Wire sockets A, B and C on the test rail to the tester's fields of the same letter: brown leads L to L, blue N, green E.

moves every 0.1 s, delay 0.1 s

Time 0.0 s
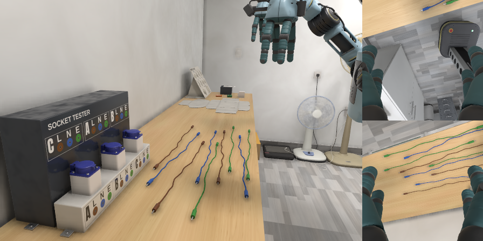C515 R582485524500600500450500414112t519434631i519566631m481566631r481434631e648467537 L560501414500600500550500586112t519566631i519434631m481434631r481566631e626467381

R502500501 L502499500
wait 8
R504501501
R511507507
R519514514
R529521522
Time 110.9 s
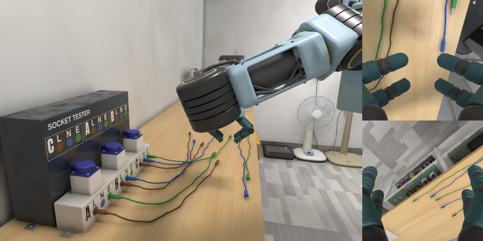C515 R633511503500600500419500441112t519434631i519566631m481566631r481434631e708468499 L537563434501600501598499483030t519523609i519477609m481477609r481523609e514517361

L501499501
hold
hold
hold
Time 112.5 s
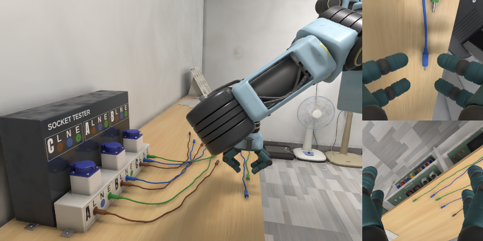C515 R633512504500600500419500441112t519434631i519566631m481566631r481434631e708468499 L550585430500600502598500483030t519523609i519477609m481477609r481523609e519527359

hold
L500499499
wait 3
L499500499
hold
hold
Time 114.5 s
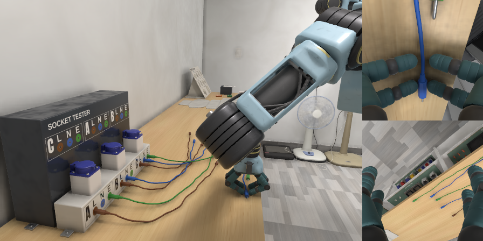C515 R633512504500600500419500441112t519434631i519566631m481566631r481434631e708468499 L552603430500600502598500482013t519515608i519486608m481486607r481514607e523533360

Lt500501501m500497502r500503502
Lm500497503r500503503
Lt500496501i500504501m500503502r500497502
hold
Lm500504501r500496501
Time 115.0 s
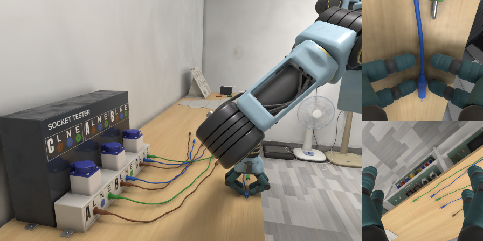C515 R633512504500600500419500441112t519434631i519566631m481566631r481434631e708468499 L552603430500600502598500482014t519515608i519485608m481485608r481515608e523533360

Lt500495500i500505500m500504501r500496501
Lt500495500i500505500m500499501r500501501
Lt500495500i500505500
Lt500495500i500505500
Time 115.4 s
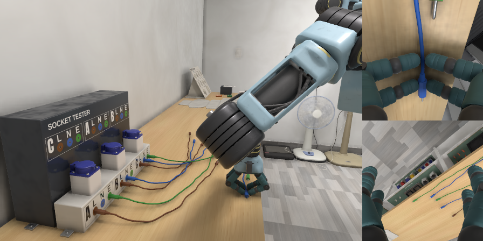C515 R633512504500600500419500441112t519434631i519566631m481566631r481434631e708468499 L552603430500600502598500482003t519509609i519490609m481488609r481512608e523533360

Lt500495500i500505500
Lt500495500
Lt500498498i500503498m500503499r500498499
Lt500495495i500509493m500509495r500491495
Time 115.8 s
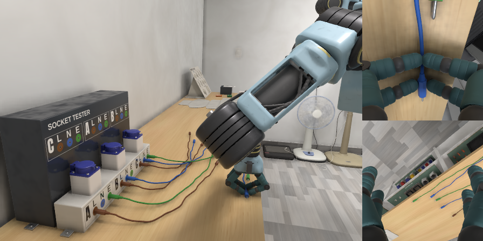C515 R633512503500600500419500441112t519434631i519566631m481566631r481434631e708468499 L552603430500600502598500482000t519506610i519492610m481487609r481513609e523533360

Lt500492493i500514489m500514491r500487491
Lt500491492i500514488m500513490r500487490
Lt500491493i500514489m500512491
Lr500488491
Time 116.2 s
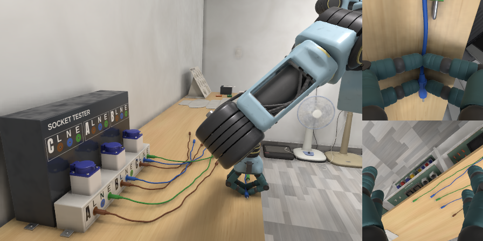C515 R633512504500600500419500441112t519434631i519566631m481566631r481434631e708468499 L552603431500600502598500482000t519506609i519493608m481489608r481511607e523533360

hold
hold
L496490497
L490481494500502500500
L475476488500509500500
